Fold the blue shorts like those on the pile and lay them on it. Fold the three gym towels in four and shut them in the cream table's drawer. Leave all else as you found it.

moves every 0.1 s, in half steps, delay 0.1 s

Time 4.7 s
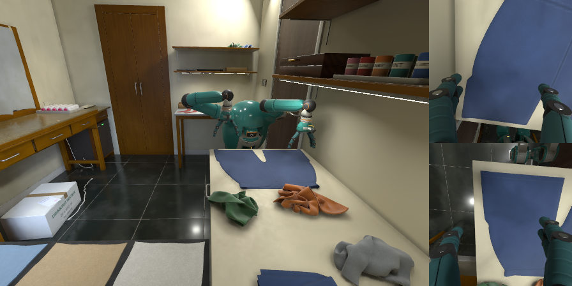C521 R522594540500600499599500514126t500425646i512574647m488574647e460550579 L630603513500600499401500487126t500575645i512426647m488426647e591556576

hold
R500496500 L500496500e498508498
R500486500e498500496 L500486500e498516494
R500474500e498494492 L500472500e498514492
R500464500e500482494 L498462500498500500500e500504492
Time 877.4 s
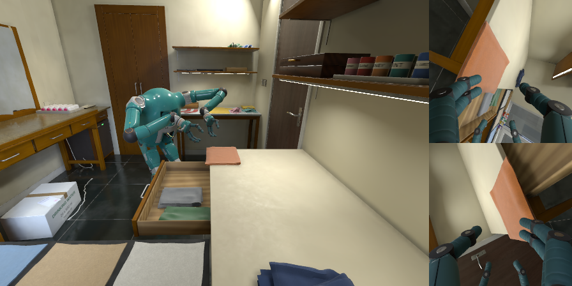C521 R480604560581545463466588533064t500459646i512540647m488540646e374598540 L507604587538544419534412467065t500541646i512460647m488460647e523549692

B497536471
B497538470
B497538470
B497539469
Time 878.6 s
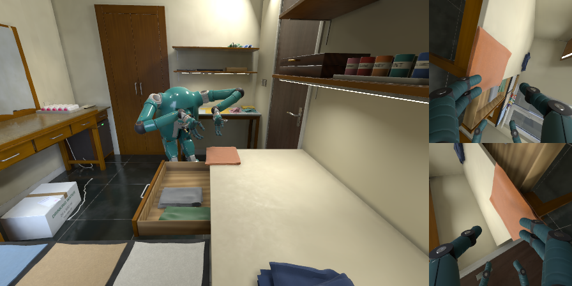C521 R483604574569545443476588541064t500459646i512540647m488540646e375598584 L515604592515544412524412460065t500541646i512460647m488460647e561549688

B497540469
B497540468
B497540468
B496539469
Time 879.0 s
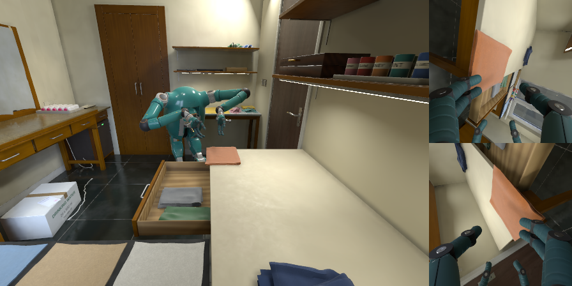C521 R485604579562545436481588544064t500459646i512540647m488540646e379598599 L520604594505544411519412457065t500541646i512460647m488460647e574549685

B496539469
B497538469
B497537470
B497537471
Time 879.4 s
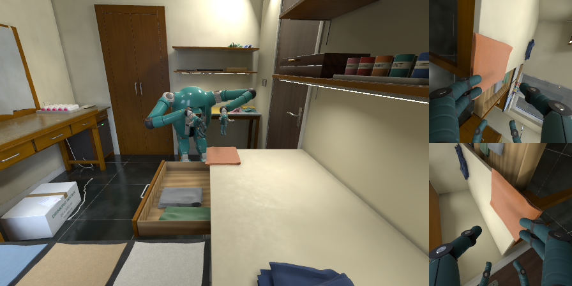C521 R487604583556545430485588545064t500459646i512540647m488540646e383598614 L523604595497544410515412456065t500541646i512460647m488460647e586549680

B497536472
B497534473
B497533473
B497532474
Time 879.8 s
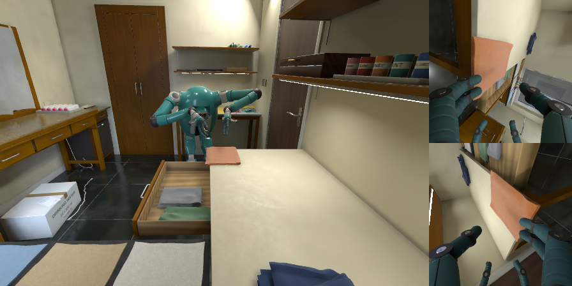C521 R490604587549545426489588546064t500459646i512540647m488540646e389598626 L526604595489544411511412455065t500541646i512460647m488460647e596549675

B497531475
B497530476
B497529477
B498527479
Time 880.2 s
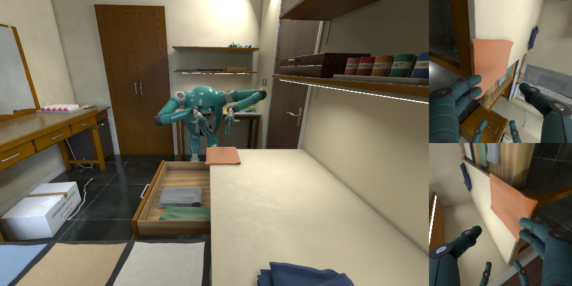C521 R491604589544545422492588547064t500459646i512540647m488540646e394598637 L529604595483544412508412454065t500541646i512460647m488460647e605549669

B498525480
B498524481
B497522482
B498520484
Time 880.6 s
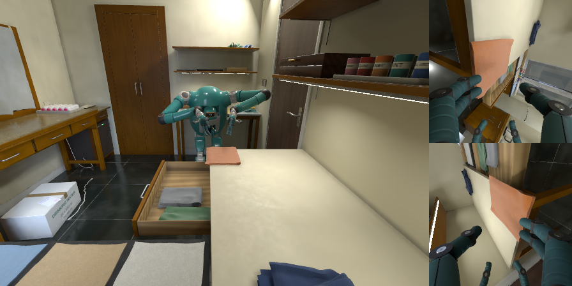C521 R494604592538545419496588547064t500459646i512540647m488540646e399598645 L531604595477544414505412453065t500541646i512460647m488460647e612549664

B498519486
B498517487
B498515488
B499513489
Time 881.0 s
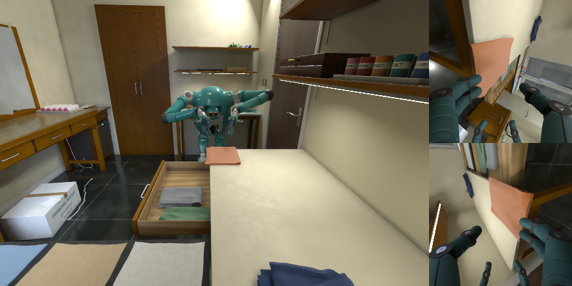C521 R496604594535545418498588547064t500459646i512540647m488540646e404598651 L534604595473544415503412453065t500541646i512460647m488460647e617549661

B499511491
B499509492
B499508494
B499506496
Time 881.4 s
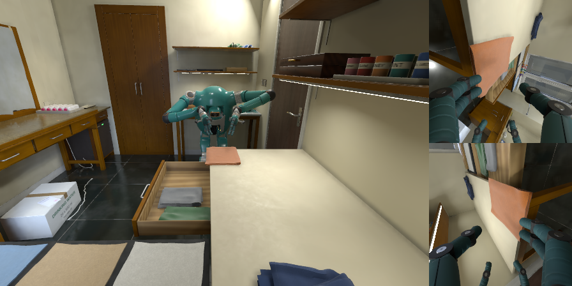C521 R497604595532545417499588548064t500459646i512540647m488540646e406598655 L534604595470544415501412453065t500541646i512460647m488460647e619549658

B500504497
hold
hold
hold
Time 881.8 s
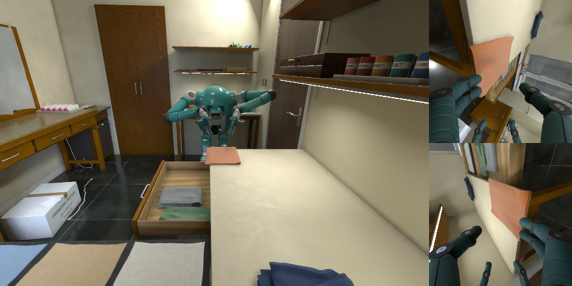C521 R497604595531545416500588547064t500459646i512540647m488540646e407598656 L535604595469544416501412453065t500541646i512460647m488460647e620549657

hold
hold
hold
R500506500498500500500 L500506500498500500500
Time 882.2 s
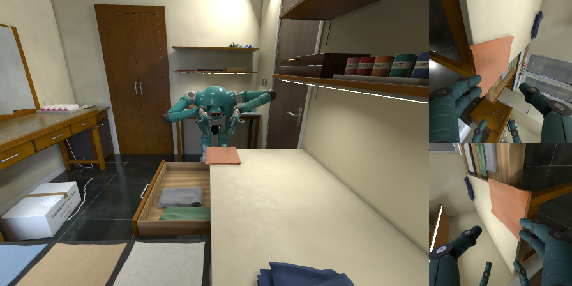C521 R497604595532545417500588548064t500459646i512540647m488540646e407598656 L535604595469544416501412453065t500541646i512460647m488460647e620549657

R502512498496502500500 L498512500496498500500
R504524498494502500500 L498524498494498498500
R506532496490502502500 L498532496490496498500
R506544494488504502500 L496544494488496498500
